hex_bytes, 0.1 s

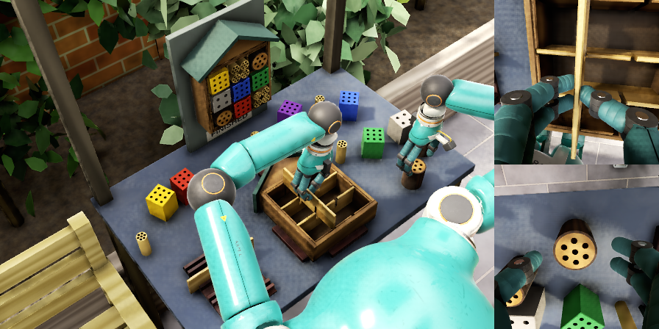R 376 1124 945, 0 100 -1, -80 0 -60, 71, tips 0 -45 146, 12 43 147, -12 43 147. L 92 1104 841, -12 99 -6, 79 13 60, 0, tips 0 10 144, 12 -7 146, -12 -7 146. Base. Camera 1222, -4 76 64, 100 5 0

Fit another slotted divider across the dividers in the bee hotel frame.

8008008008008008007038008008008008008008008008008008058507FA7ED803FF0800800800800800800800800800800800800
